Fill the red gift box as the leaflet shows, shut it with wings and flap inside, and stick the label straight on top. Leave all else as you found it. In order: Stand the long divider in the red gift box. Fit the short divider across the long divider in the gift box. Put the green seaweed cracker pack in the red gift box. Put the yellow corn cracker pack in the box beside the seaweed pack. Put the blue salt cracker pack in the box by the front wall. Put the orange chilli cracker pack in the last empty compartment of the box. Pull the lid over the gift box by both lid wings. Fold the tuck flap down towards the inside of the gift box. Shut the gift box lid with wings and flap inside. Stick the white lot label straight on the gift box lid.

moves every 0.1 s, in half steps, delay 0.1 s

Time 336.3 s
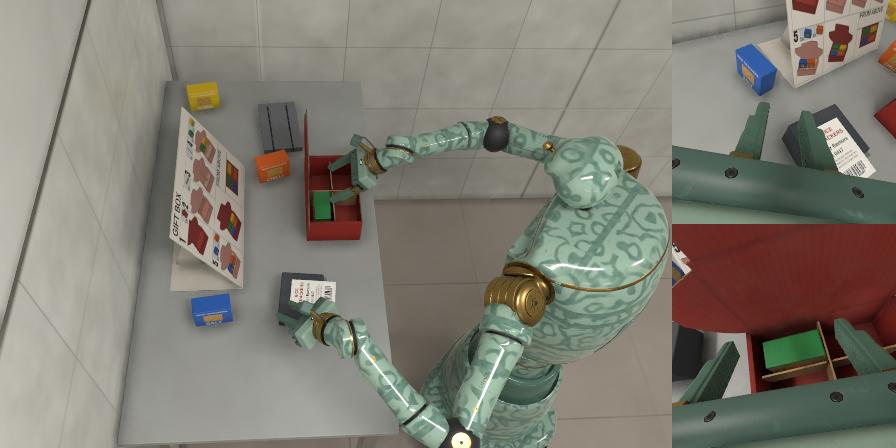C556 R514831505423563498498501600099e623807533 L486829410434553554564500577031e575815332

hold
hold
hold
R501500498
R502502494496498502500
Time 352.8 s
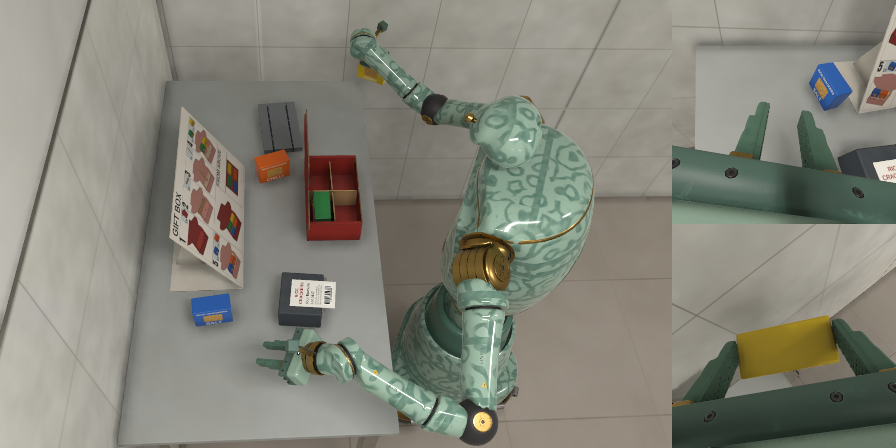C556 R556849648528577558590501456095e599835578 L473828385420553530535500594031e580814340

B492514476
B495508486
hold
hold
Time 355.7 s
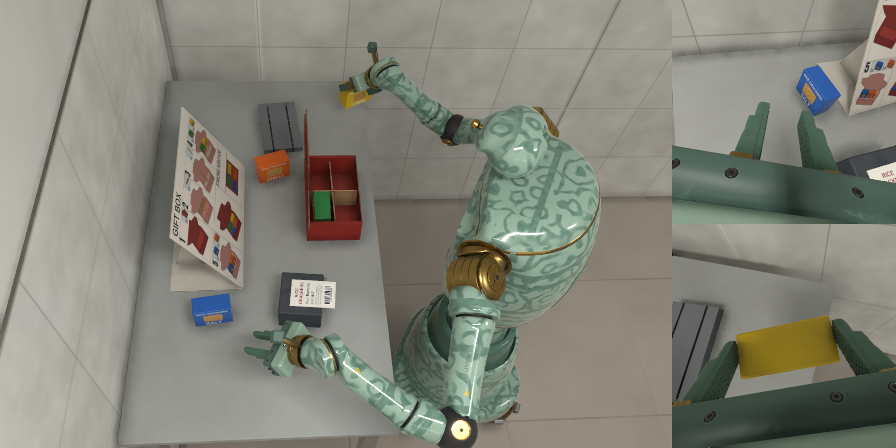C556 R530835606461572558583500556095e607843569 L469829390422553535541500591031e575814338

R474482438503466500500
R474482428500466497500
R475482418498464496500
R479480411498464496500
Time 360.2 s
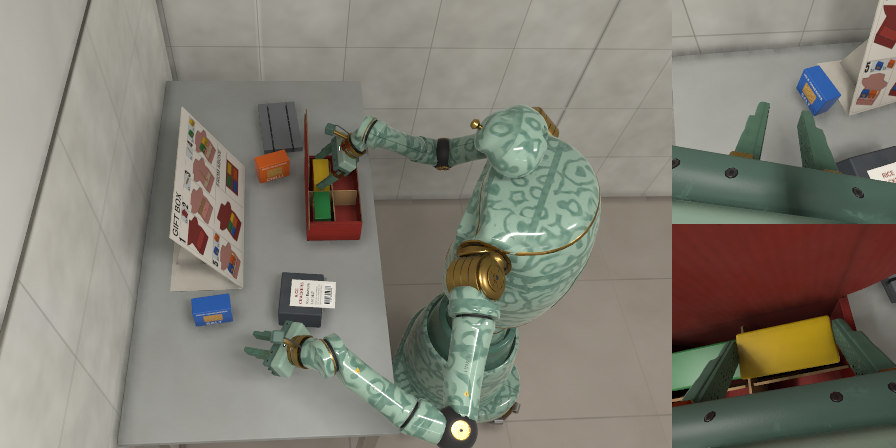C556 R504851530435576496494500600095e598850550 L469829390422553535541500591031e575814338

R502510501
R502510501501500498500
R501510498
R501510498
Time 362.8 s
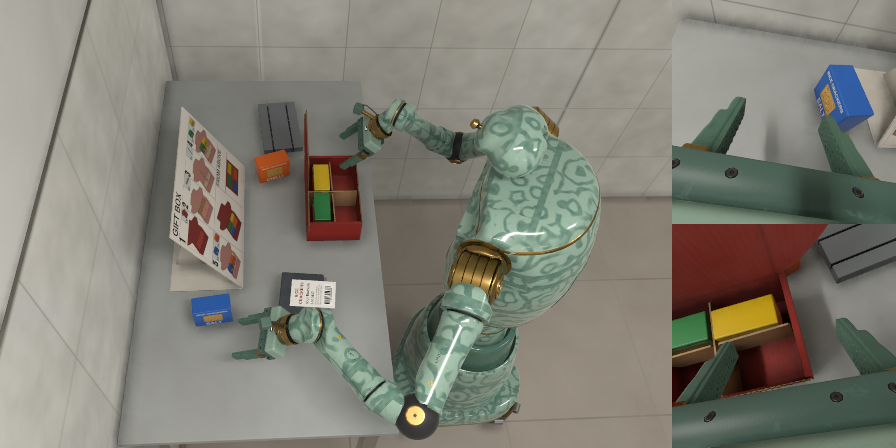C556 R524844546431573501502500600105e616854561 L458848403418556504505499600076e552824351

R575512564500508506500e597512528 L477478583500476487500e421574614
R581514569500508506500e605506524 L478472587500476487500e420554624
R580514566500508506503e609502517 L480472575499480489500e434534617
R580512563500508506500e611498508 L487478555499484492500
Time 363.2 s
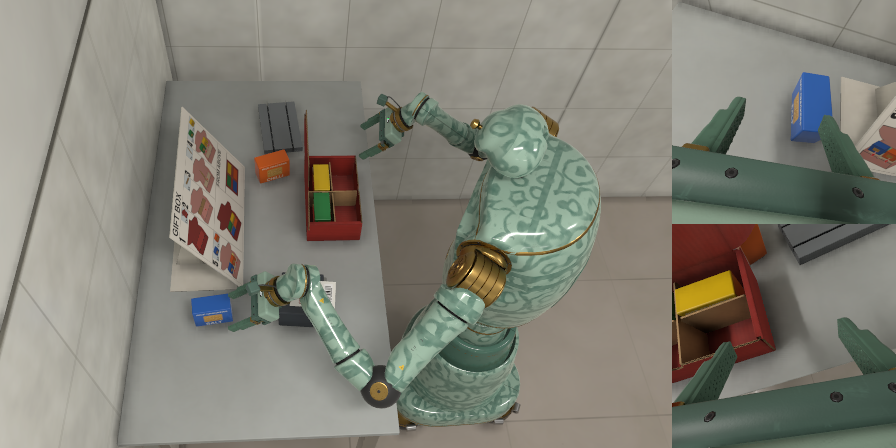C556 R541847561428569506508500600108e639856567 L452844420424564490487499599076e536837377

R580510563502508507500e609494496 L493486536500488494500
R577510561502510507500e602494485 L496492517
R570510557500508506500e588494478 L499496504
R555508544500506503500e562496477
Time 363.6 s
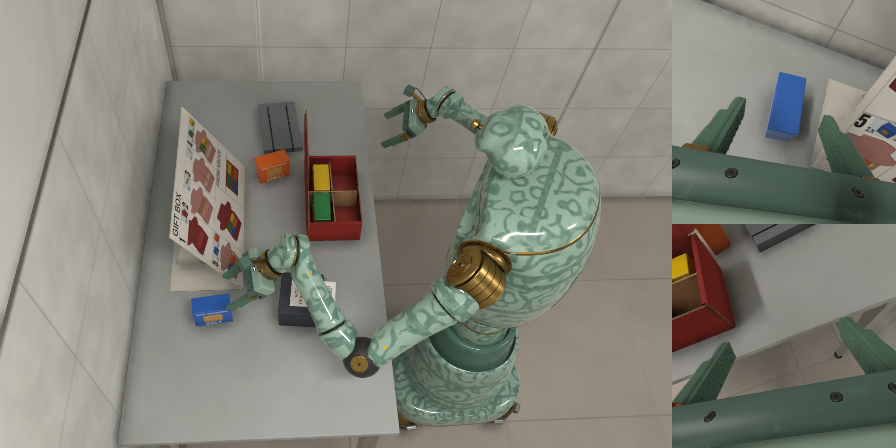C556 R558850575425565511515500599108e662854564 L451841427427567485480500598076e532838385

R535506530500504503500e540498481
R517504514
R505502504500502500500
hold
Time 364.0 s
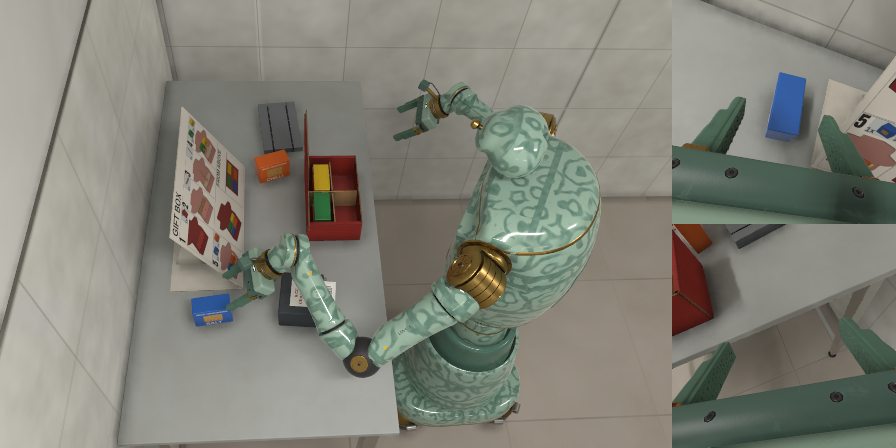C556 R565851580424564513517501599108e667854561 L451841427427567485480500598076e532838385

hold
hold
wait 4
L489514501
L475528502
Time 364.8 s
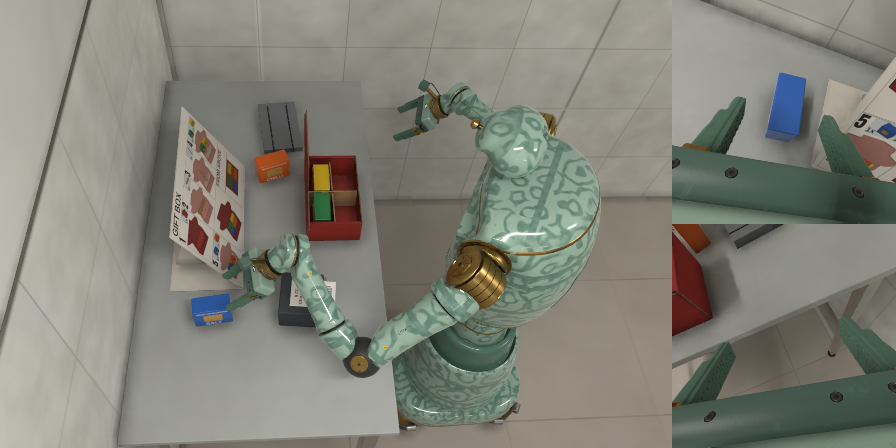C556 R564851580424564513517500598108e667854561 L450842427427567485480500598076e532837385

L469532502500502500500
L469534505
L473534504
L476532500502502501500
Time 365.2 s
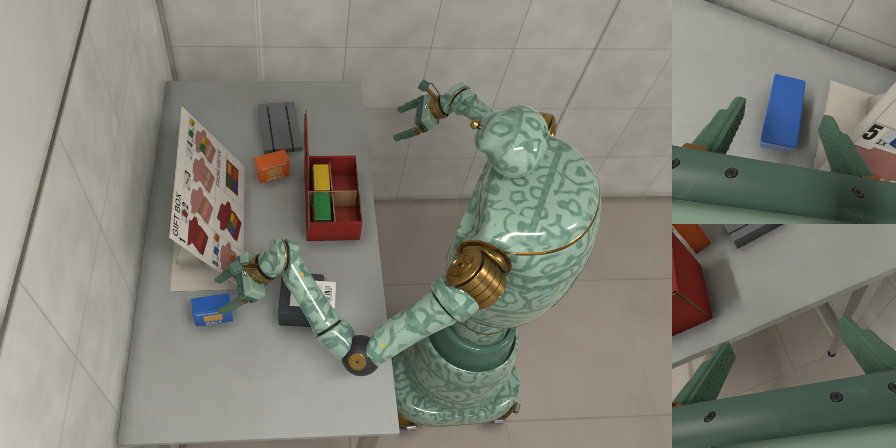C556 R564851580424564513517500598108e667854561 L443849427427567486481500598076e531837387

L480530499
L483528496
L486526498
L487522500
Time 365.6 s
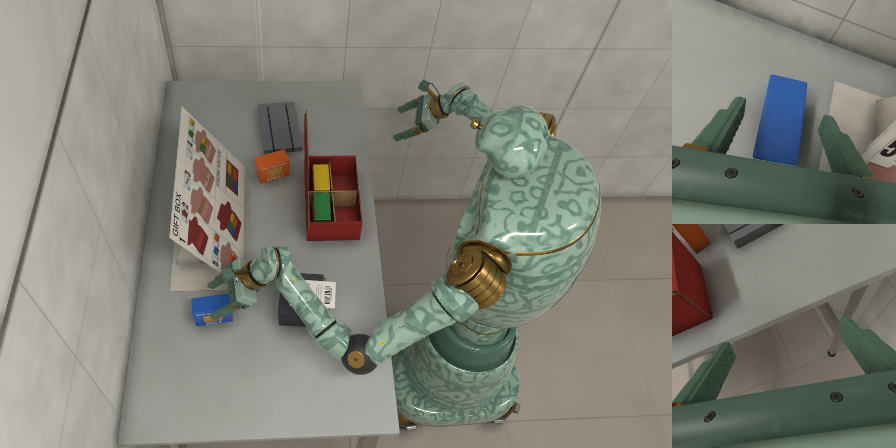C556 R564851580424564513517500598108e667854561 L439856427427567486481500598076e531837387

L493512499
L498502499
hold
hold
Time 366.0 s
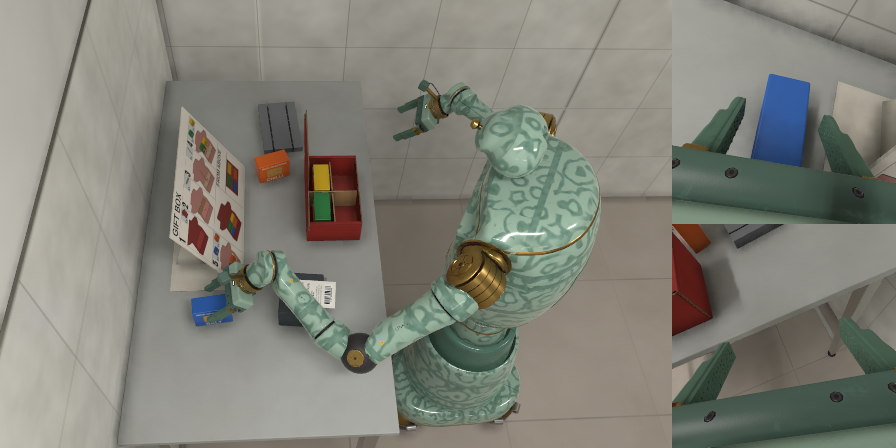C556 R564851580424564513517500598108e667854561 L437859427427567487482500598076e531837387

L500498500500500500464
hold
hold
hold
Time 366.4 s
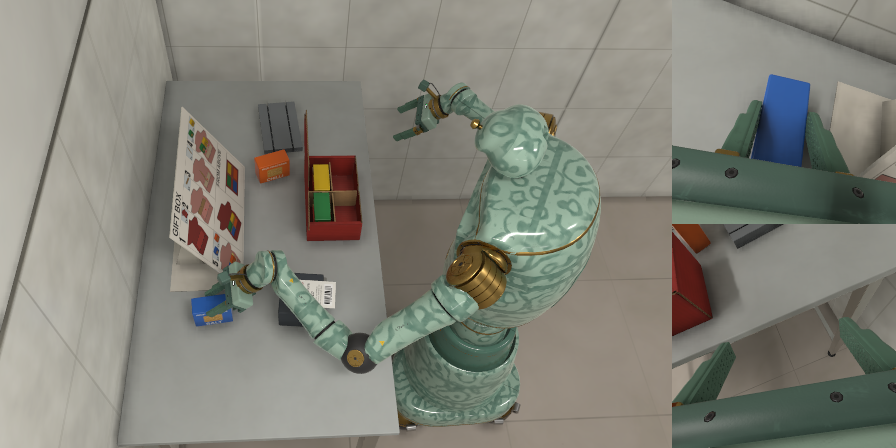C556 R564851580424564513517500598108e667854561 L437859427427567487482500598045e531837387

hold
L501500498500500500495
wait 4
L500476500
L503450500499502502500
L508428497500506506500
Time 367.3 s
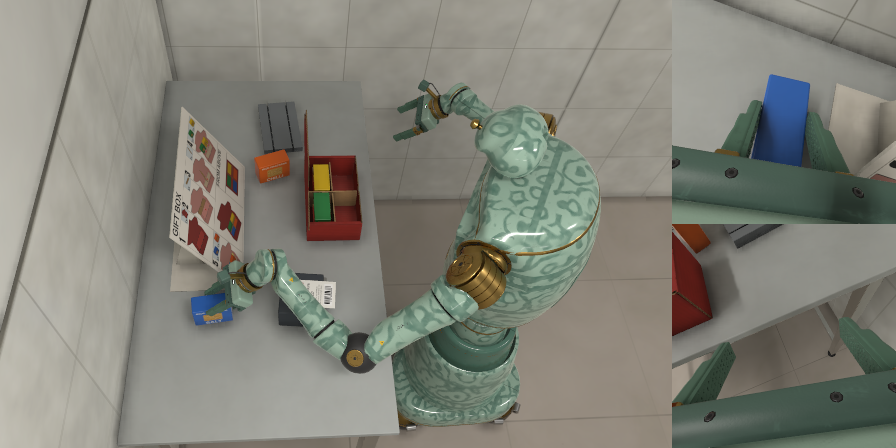C556 R564851580424564513517500598108e667854561 L437853427427567487482500598045e530836387

L516416493502512507500
L525408490502522510500
L532404488501528514500
R501500498 L534402487503530515500
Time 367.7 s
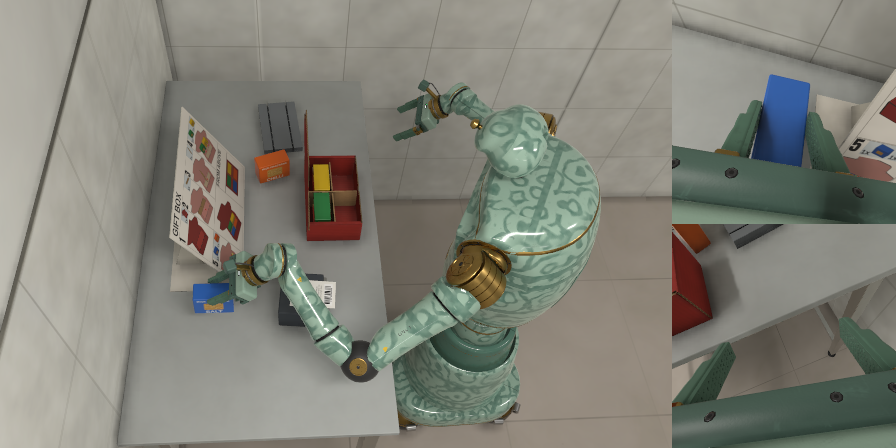C556 R564851580424564513517501598108e667854561 L443834425420561499497498600045e531830377

L534400487503530515500e519462435
L537400487503530515500e522460437
L539400491503532515500e524454441
L545402496502534513500
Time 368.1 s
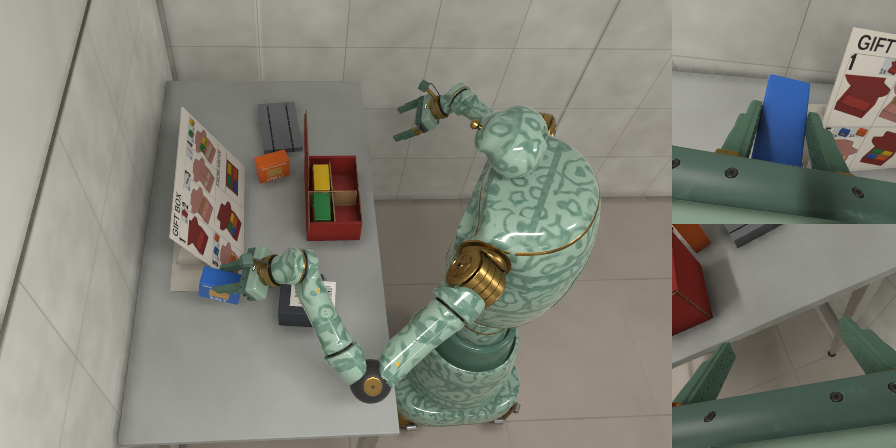C556 R564851580424564513517500598108e667854561 L451812422416551519521498598045e536821363

L550406503501534511500
L557420517499536507500
L563434530497536500500
L569458548492534494500
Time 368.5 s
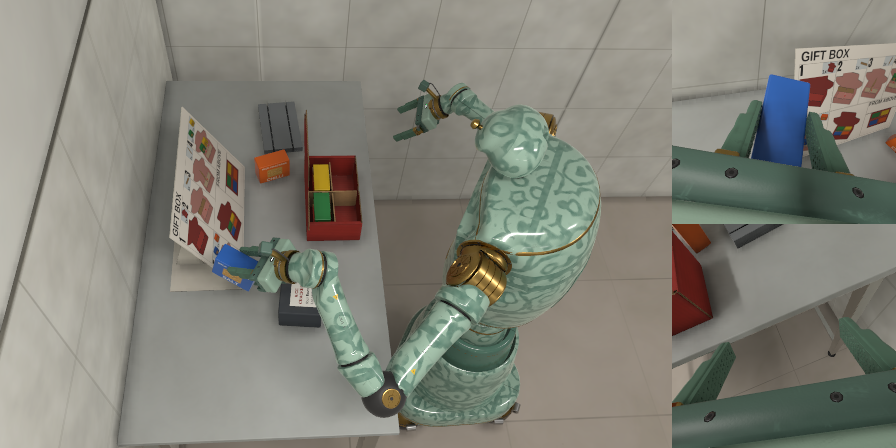C556 R564851580424564513517500598108e667854561 L464795426422548540546500589045e540809354

L572484564489530488500
L571504574489528482500
L574514579486526480500
L576514581486526483500
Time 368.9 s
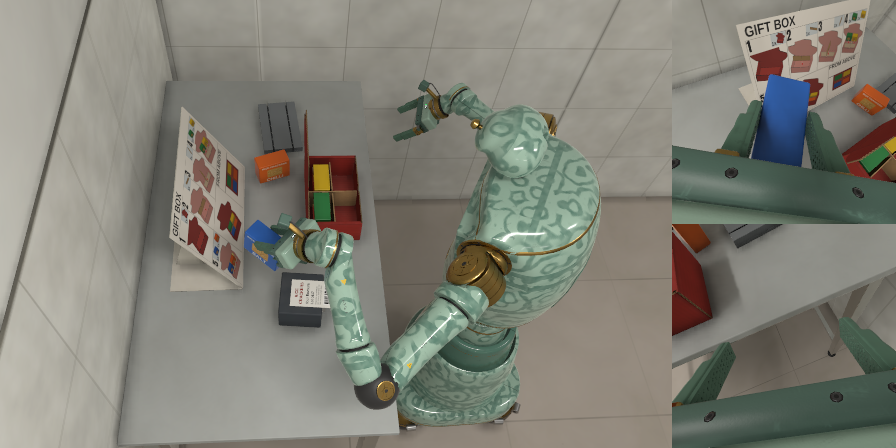C556 R564851580424564513517500598108e667854561 L479795441438561550563502577045e533806360

L579508580489528485500
L580500579489530488500e455492559
L581494577491530489500e457488563
L581488574494532492500
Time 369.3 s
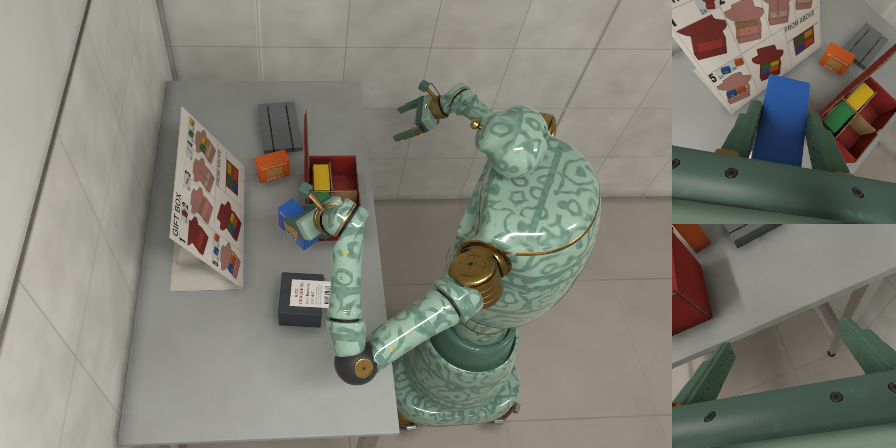C556 R564851580424564513517500598108e667854561 L496796459455570556579501562045e523804372

L582486573494532495500
L582494573495534496500
L577506576500534497500
L566526577501532498500
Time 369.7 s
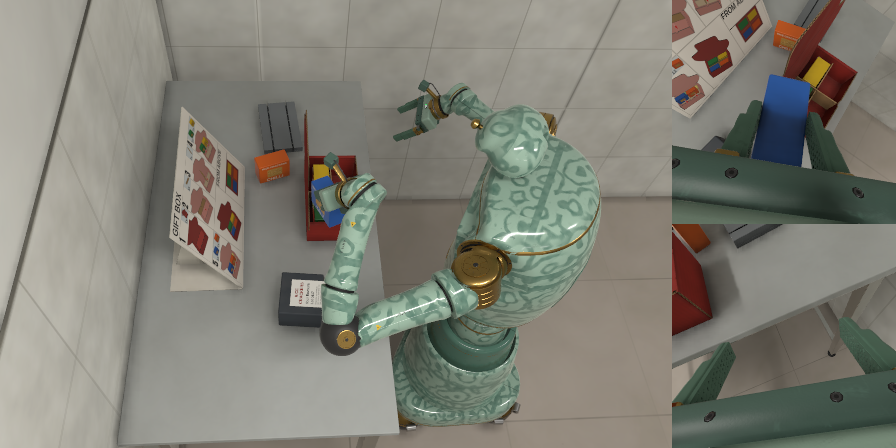C556 R564851580424564513517500598108e667854561 L514796475472573562592501540045e516801386

L554544575503530500500e488552569
L542562570506526500500
L529576564506522500500
L519582558507520501500
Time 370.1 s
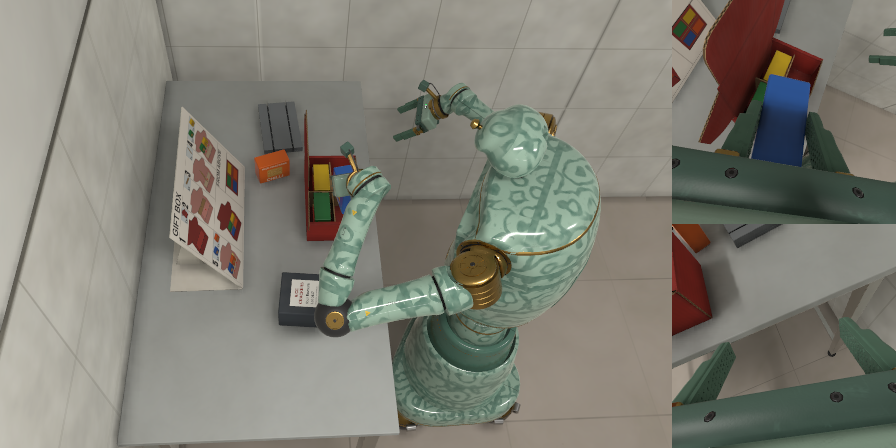C556 R564852580424564513517500598108e667854562 L523809491486572568598500521045e516815400

L513584553509516502500
L510582550509514502500e543596529
L508576546507514501500e546584526
L507560535506510500500e538560517
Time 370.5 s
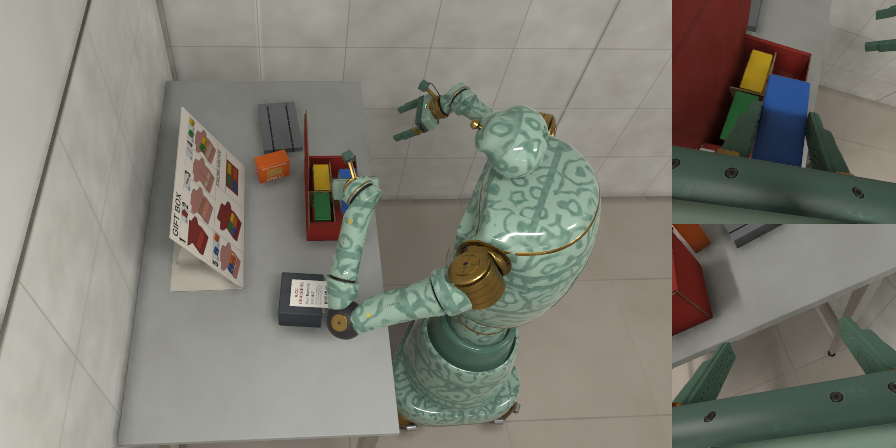C556 R564851580424564513517500598108e667854562 L525827503494568573600500508045e525835407

L505540522504506501500
L502518510
hold
hold
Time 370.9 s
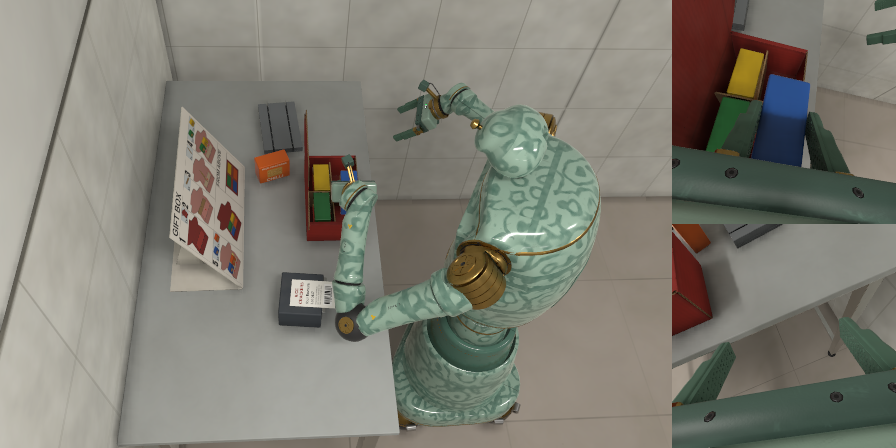C556 R564851580424564513517500598108e667854561 L525832506496567574600500506045e528840408

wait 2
L500518503
L499538504
L500544503501500498500
L502544501
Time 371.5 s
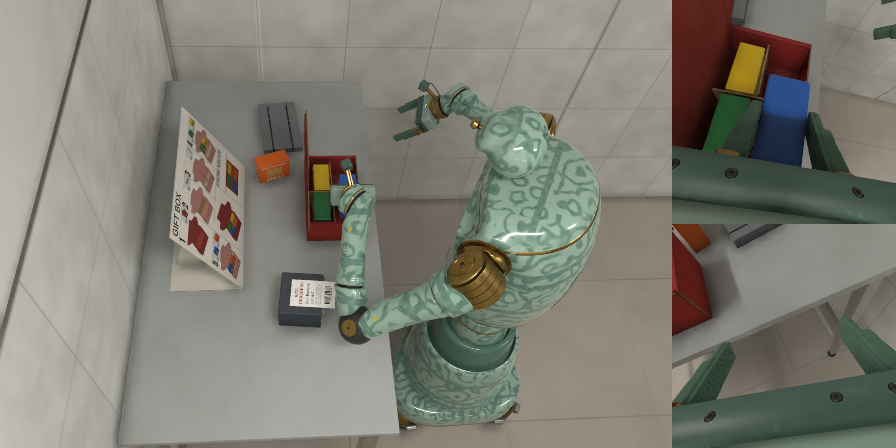C556 R564852580424564513517501598108e667854561 L525839507496567574600500506045e532844407

L501544498e528528492
L501544498e529526493
L500540500e525522492
L501532498e519516493
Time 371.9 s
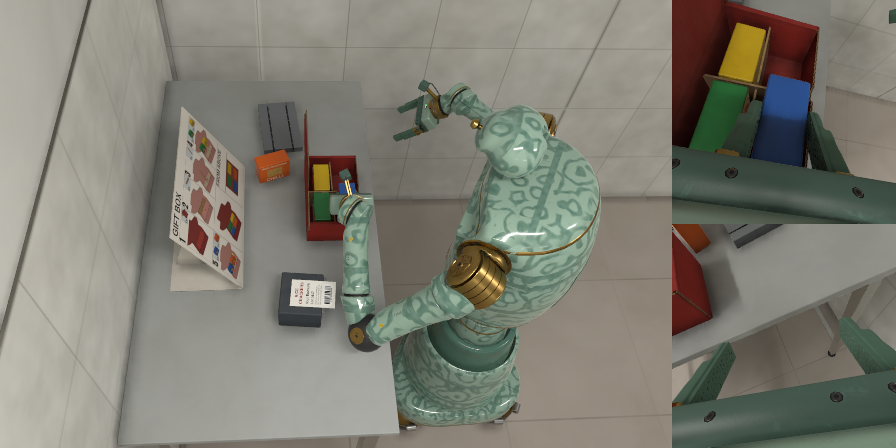C556 R564851580424564513517500598108e667854561 L525849507496567575600500506045e538850405

L501518498
hold
L501500498
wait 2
L500504500
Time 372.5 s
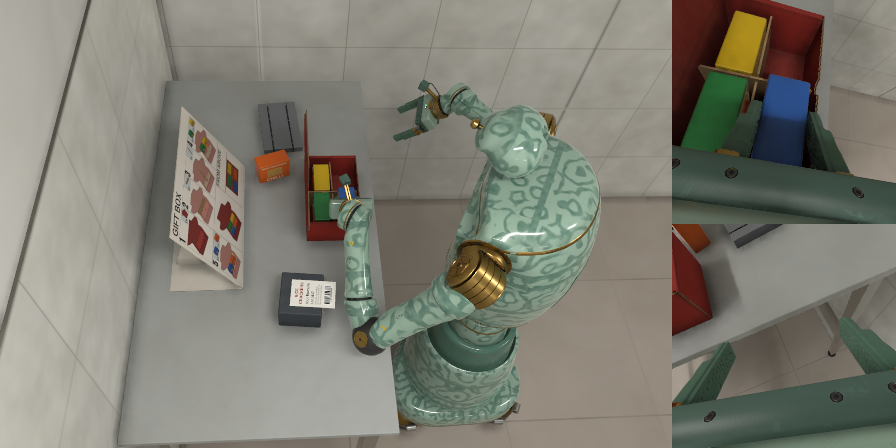C556 R564851580424564513517500598108e667854561 L525852507496567574600500506045e539851404

L500508500
L501508498
L501508498
L501510498
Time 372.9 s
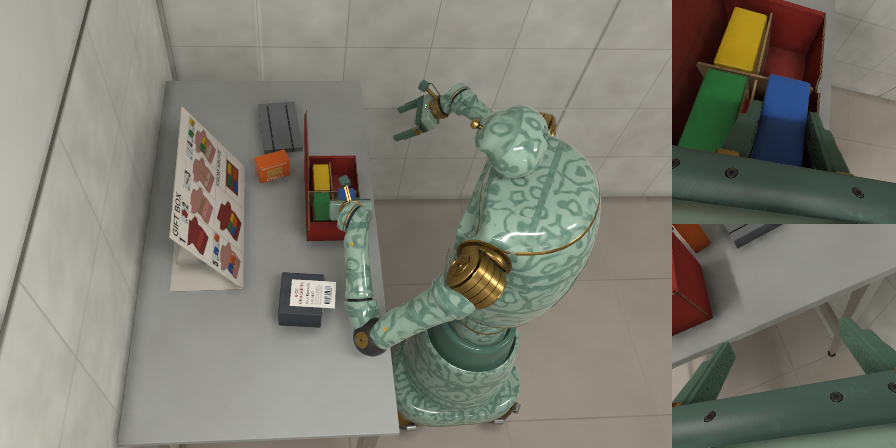C556 R564851580424564513517501598108e667854561 L525854507496567574600500506045e540852404

L501510498
L500510500
L500510500497500500500
L503510500
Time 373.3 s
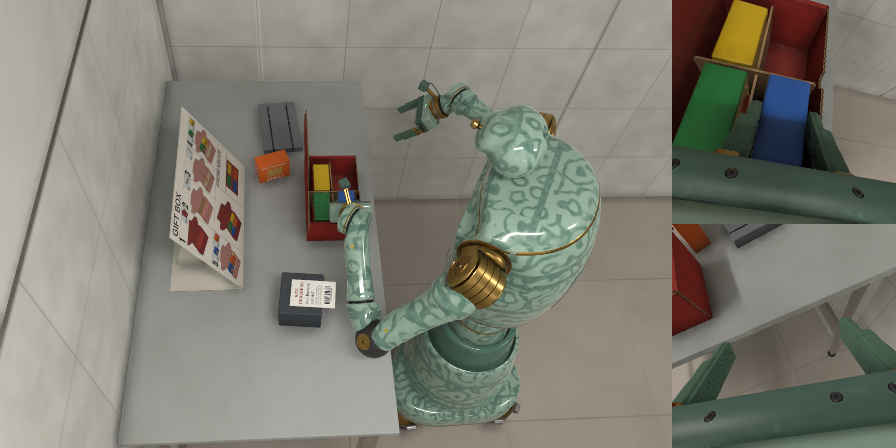C556 R564851580424564513517500598108e667854561 L525856507496567574600500506045e541853403

L501508498
L501506498
hold
L500500500
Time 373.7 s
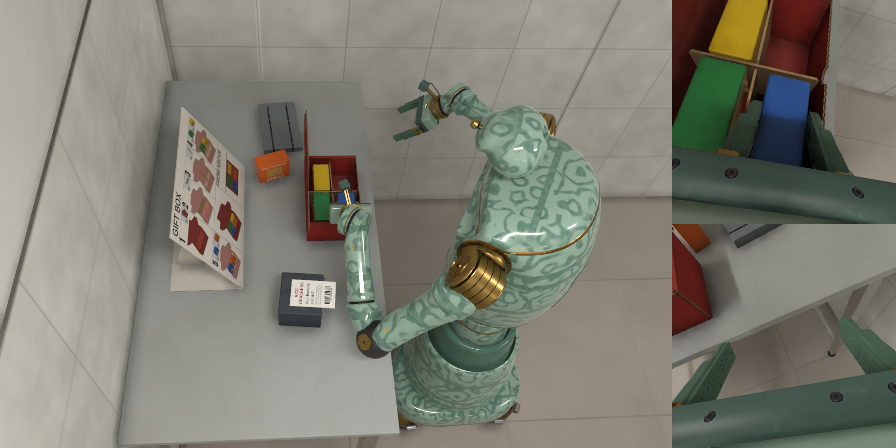C556 R564851580424564513517500598108e667854561 L525858507496568574600500506045e542853403

hold
L500500500502500501510
L500500500502500501504
hold
hold
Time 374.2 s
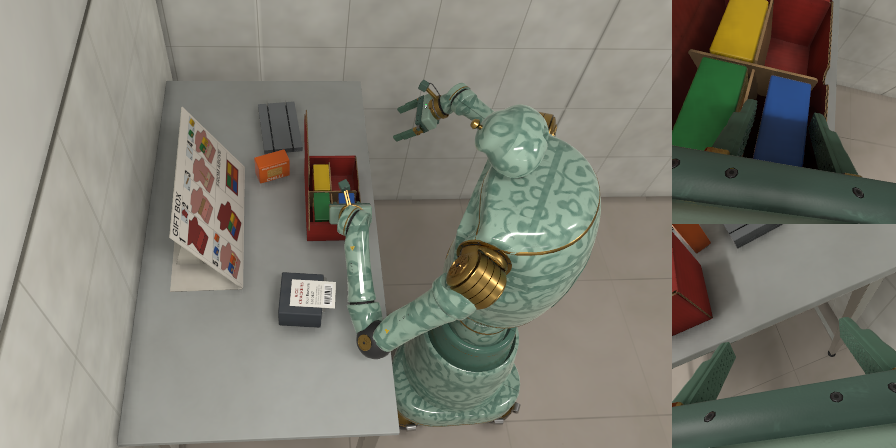C556 R564851580424564513517500598108e667854561 L525858507496567574600500506049e542853403

hold
hold
L500482500
L500460500500500500497e482486511
L501448496497500500500e471476512
